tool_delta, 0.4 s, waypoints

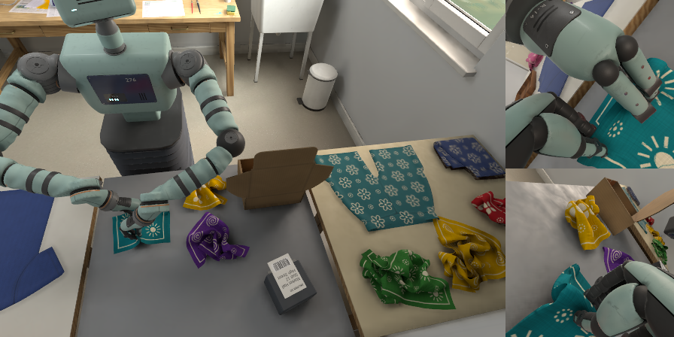R -345 866 418, 2 99 -10, 98 0 20, 0, tips 13 33 103, 17 45 104, 4 45 104. L -331 867 349, 2 99 -10, 98 0 20, 0, tips 13 -33 106, 17 -44 106, 4 -42 107. Base. Camera 1704, 5 80 59, 100 -6 0

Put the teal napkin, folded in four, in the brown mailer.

R521504381500497502500t501505498i500497499m500499499 L521500380500497503501t501483494i500513495m500507496 B500500500
